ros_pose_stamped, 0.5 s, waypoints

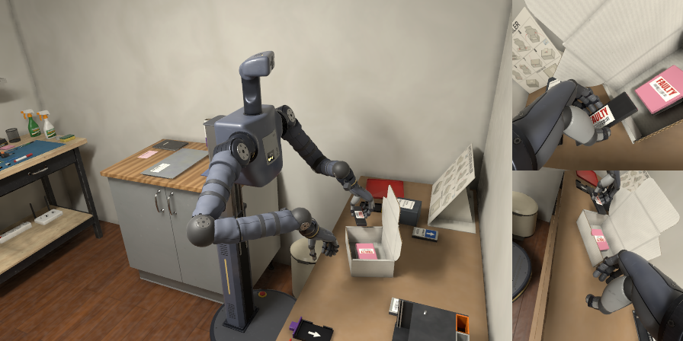R 388 -218 955, -1 0 -100, 45 89 -1, 35, tips 15 22 125, 21 72 125, 4 72 126, -12 72 121, -28 75 109. L 455 145 926, -8 -3 -100, -94 -33 9, 37, tips 15 -16 125, 21 -68 126, 3 -68 126, -13 -67 122, -27 -64 109. Base. Camera 730 -1289 1789, -43 81 -41, 89 44 -7
right_pose: {position: {x: 0.3882, y: -0.2183, z: 0.9547}, orientation: {x: -0.229, y: -0.973, z: 0.002, w: 0.005}}
right_gripper: {position: 0.0345}
right_thumb: {thumb_x: 0.0152, thumb_y: 0.0222, thumb_z: 0.1246}
right_index: {index_x: 0.0208, index_y: 0.0716, index_z: 0.1252}
right_middle: {middle_x: 0.0041, middle_y: 0.0717, middle_z: 0.1258}
right_ring: {ring_x: -0.0123, ring_y: 0.0724, ring_z: 0.1215}
right_little: {little_x: -0.0276, little_y: 0.0747, little_z: 0.1092}
left_pose: {position: {x: 0.4552, y: 0.1448, z: 0.9262}, orientation: {x: 0.815, y: -0.577, z: -0.026, w: 0.036}}
left_gripper: {position: 0.0372}
left_thumb: {thumb_x: 0.0151, thumb_y: -0.0158, thumb_z: 0.1248}
left_index: {index_x: 0.0207, index_y: -0.0680, index_z: 0.1259}
left_middle: {middle_x: 0.0035, middle_y: -0.0682, middle_z: 0.1256}
left_ring: {ring_x: -0.0127, ring_y: -0.0673, ring_z: 0.1217}
left_little: {little_x: -0.0270, little_y: -0.0636, little_z: 0.1091}
base: {forward: 0.0000, left: 0.0000, turn_left: 0.000}

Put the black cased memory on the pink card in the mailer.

right_pose: {position: {x: 0.3881, y: -0.2182, z: 0.9548}, orientation: {x: -0.229, y: -0.973, z: 0.001, w: 0.005}}
right_gripper: {position: 0.0346}
right_thumb: {thumb_x: 0.0153, thumb_y: 0.0221, thumb_z: 0.1246}
right_index: {index_x: 0.0208, index_y: 0.0717, index_z: 0.1252}
right_ring: {ring_x: -0.0123, ring_y: 0.0722, ring_z: 0.1214}
right_little: {little_x: -0.0277, little_y: 0.0740, little_z: 0.1092}
left_pose: {position: {x: 0.5034, y: 0.0320, z: 0.9217}, orientation: {x: 0.815, y: -0.579, z: 0.012, w: -0.016}}
left_gripper: {position: 0.0225}
left_thumb: {thumb_x: 0.0131, thumb_y: -0.0329, thumb_z: 0.1218}
left_index: {index_x: 0.0204, index_y: -0.0584, index_z: 0.1236}
left_middle: {middle_x: 0.0045, middle_y: -0.0652, middle_z: 0.1246}
left_ring: {ring_x: -0.0124, ring_y: -0.0645, ring_z: 0.1211}
left_little: {little_x: -0.0271, little_y: -0.0636, little_z: 0.1091}
